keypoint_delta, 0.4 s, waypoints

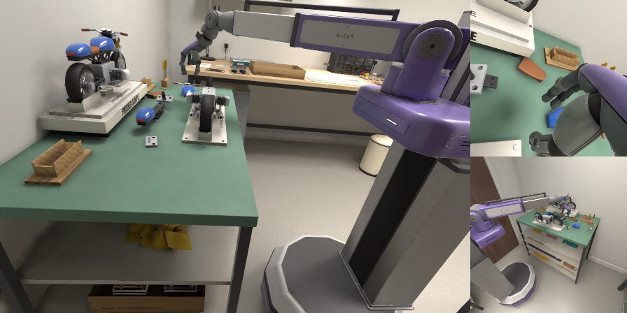R -172 207 1088, 3 100 -5, -89 5 46, 44, tips 15 18 122, 23 77 123, 6 78 123, -9 32 79, -18 32 71. Base. Camera 1201, 5 48 88, 99 -11 0

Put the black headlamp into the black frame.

R570545583505503530482497491t500500500i500500500m500500500r501499499l500500501 B500500500
